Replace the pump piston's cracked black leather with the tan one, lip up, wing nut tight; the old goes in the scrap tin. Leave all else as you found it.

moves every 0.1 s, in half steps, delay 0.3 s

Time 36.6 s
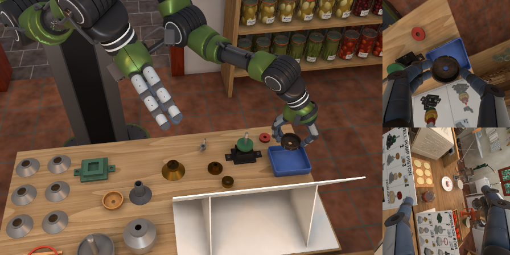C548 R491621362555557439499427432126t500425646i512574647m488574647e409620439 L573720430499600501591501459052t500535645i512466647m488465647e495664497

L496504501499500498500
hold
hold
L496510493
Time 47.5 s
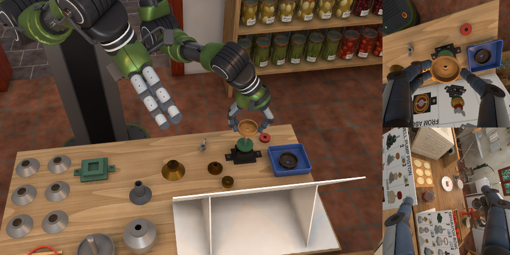C548 R491621362555557439499427431126t500425646i512574647m488574647e409620439 L540708434499600500597501478051t500535645i512466647m488466647e475676506

L498526501
L498532501
L499536502
L499538502
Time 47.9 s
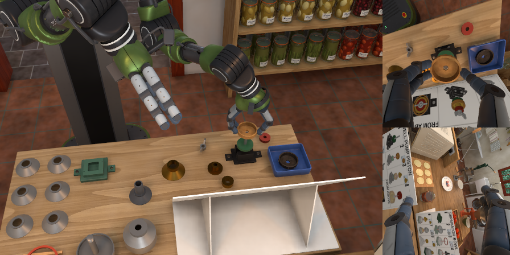C548 R491621362555557439499427431126t500425646i512574647m488574647e409620439 L540711434499600501597501477051t500535645i512466647m488466647e475676506

L497538503
L496538501t500493499i500506499m500506499
L496530501t500498500i500502500m500502500
L498522501t500501500i500499500m500499500
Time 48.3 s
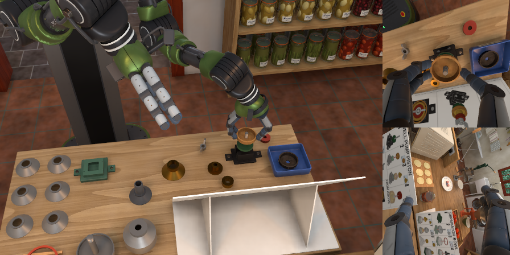C548 R491621362555557439499427431126t500425646i512574647m488574647e409620439 L540717434499600501597501478051t500535645i512466647m488466647e474676507

Lt500502500i500498500m500498500
Lt500503500i500497500m500497500
Lt500503500i500496500m500496500
Li500497500
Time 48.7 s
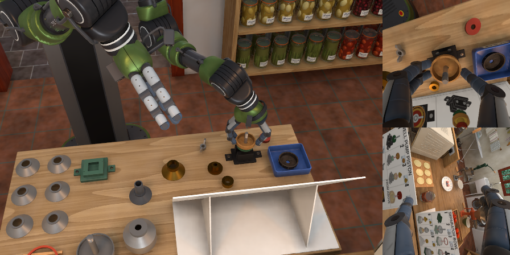C548 R491621362555557439499427431126t500425646i512574647m488574647e409620439 L540722434499600501597501478055t500536645i512464647m488465647e473677508

Lt500502500
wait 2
L496488501
L496474501t500496500i500504500m500504500
L491450498t500488500i500512500m500512500
L481434493m500512500
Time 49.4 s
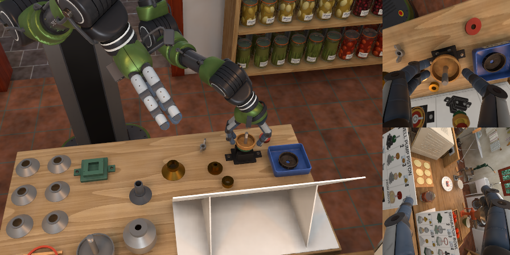C548 R491621362555557439499427431126t500425646i512574647m488574647e409620439 L540722434499600500597501478061t500540645i512461647m488461647e473677508

L459430481t500488500i500513500m500512500
L436442469499498498500t500498499i500503499m500502499
L414470457t500494499i500505499m500505499
L402500450t500500501i500501500m500501500
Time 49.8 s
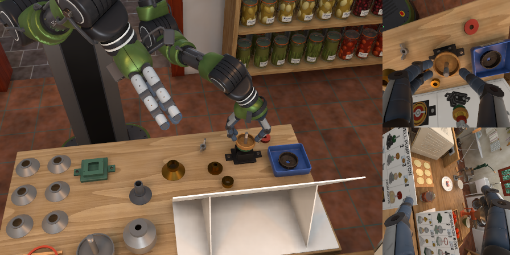C548 R491621362555557439499427432126t500425646i512574647m488574647e409620439 L539714433500600500597500478042t500530645i512470647m488471647e473676507

L407538455t500496500i500504500m500504500
L425566464t500499500i500502500m500502500
L452580479t500498500
L476578490t500495499i500504499m500504499
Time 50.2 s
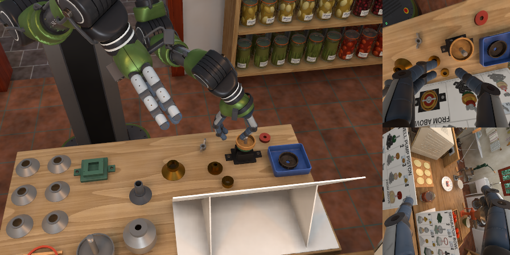C548 R491621362555557439499427431126t500425646i512574647m488574647e409620439 L525710426501600500598499478033t500525645i512475647m488475646e469676504

L489560499t500499500i500501500m500501500
L496540501t500496499i500504499m500503499
L496520501t500502501i500499501m500499501
L498508501
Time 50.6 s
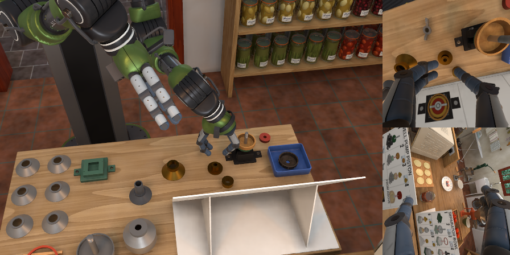C548 R491621362555557439499427431126t500425646i512574647m488574647e409620439 L518723422500600501598500478027t500522645i512478646m488478646e466677505

hold
Li500499500
hold
hold
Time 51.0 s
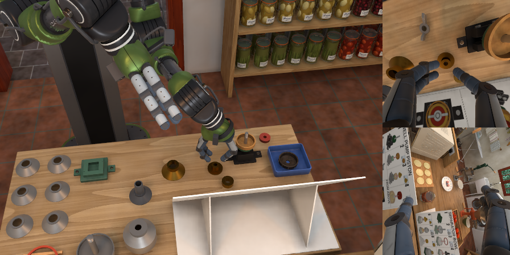C548 R491621362555557439499427432126t500425646i512574647m488574647e409620439 L518727422500600500598500478027t500523645i512478647m488477647e466677506

hold
L498508501
L498520501
L498536501
L499542502t500495500i500504500m500505500
L499538502i500505500
